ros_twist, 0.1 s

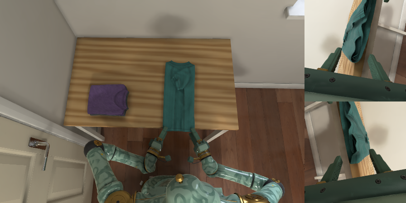R 431 -83 802, 90 40 -16, 18 0 98, 65. L 436 67 808, 88 -44 -15, -16 1 -99, 64. Base. Camera 212 102 2015, 31 3 -95, 2 -100 -3

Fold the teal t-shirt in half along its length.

right_twist: {linear: {x: 0.024, y: 0.017, z: -0.003}, angular: {x: 0.00, y: 0.00, z: 0.00}}
right_gripper: {position: 0.065}
left_twist: {linear: {x: 0.022, y: -0.011, z: 0.003}, angular: {x: 0.00, y: 0.00, z: 0.00}}
left_gripper: {position: 0.064}
cmd_vel: {linear: {x: 0.000, y: 0.000}, angular: {z: 0.00}}
